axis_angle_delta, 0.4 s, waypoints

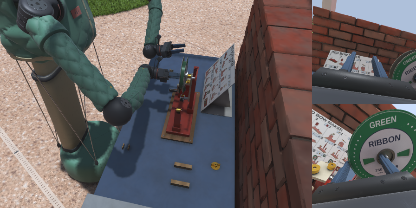R 698 -6 257, 100 0 1, -1 -71 71, 83. L 676 167 334, 97 0 26, 0 -100 1, 47. Base. Camera 801 -1126 1131, -15 70 -70, 98 22 0

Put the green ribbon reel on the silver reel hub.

right position: -0.2 0.0 0.0; rotation: -0.98 -0.19 0.04 0.1; gripper: 9.4
left position: 0.0 0.0 0.0; rotation: 0.90 -0.42 0.10 0.1
base: 0.0 0.0 0.0
